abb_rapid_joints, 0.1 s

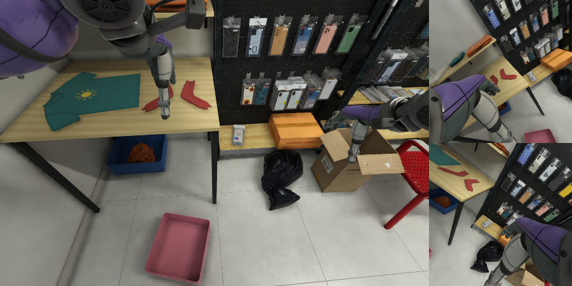R joints 25 77 -4 120 59 -64 34, 454 -363 984, 0 0 -100, 100 0 0, 96, tips 15 -12 123, 21 106 124, 4 106 125, -13 107 122. L joints 118 36 -77 118 65 -97 79, 481 59 1134, 0 0 -100, -100 0 0, 96, tips 15 12 123, 21 -106 124, 4 -106 125, -13 -107 122. Torso joints 461. Base. Head -5 48. Camera 151 -7 1346, 67 -6 -74, -9 -100 0
T_ROB_R: MoveAbsJ [24.9,77.2,-3.7,119.8,58.7,-63.6,33.7], vmax, fine, tool0;
T_ROB_R: g_MoveTo 96.0;
T_ROB_R: Set_thumb [14.9,-12.0,123.1];
T_ROB_R: Set_index [21.1,105.7,124.2];
T_ROB_R: Set_middle [3.9,106.3,125.3];
T_ROB_R: Set_ring [-12.5,106.7,121.6];
T_ROB_L: MoveAbsJ [118.4,35.5,-76.8,118.5,65.3,-96.6,78.7], vmax, fine, tool0;
T_ROB_L: g_MoveTo 96.0;
T_ROB_L: Set_thumb [15.0,12.0,123.1];
T_ROB_L: Set_index [21.1,-105.7,124.2];
T_ROB_L: Set_middle [4.0,-106.2,125.3];
T_ROB_L: Set_ring [-12.6,-106.9,121.5];
Set_torso [460.7];
Set_base [0.0,0.0,0.0];
Set_head [-4.9,48.0];

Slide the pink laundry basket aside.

T_ROB_R: MoveAbsJ [24.6,77.3,-3.4,119.9,58.7,-63.5,33.9], vmax, fine, tool0;
T_ROB_L: MoveAbsJ [118.4,35.5,-76.8,118.6,65.3,-96.7,78.8], vmax, fine, tool0;
Set_base [2.6,2.7,0.0];
